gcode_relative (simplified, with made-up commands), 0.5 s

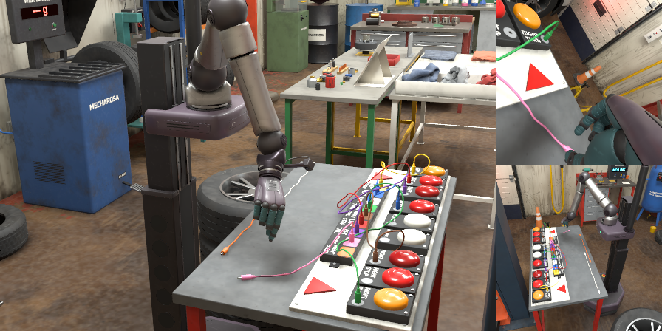R 389 -348 106, -13 -17 -98, 49 -87 8, 12, tips 15 28 125, 16 66 125, 6 43 74, -10 40 66, -22 39 60. Base. Camera 877 -1640 764, -37 87 -33, 92 38 -2

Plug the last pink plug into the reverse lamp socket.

G91 G1 X-23.0 Y-36.9 Z-28.8 A-11.7 B16.4 C-2.9 S11.7
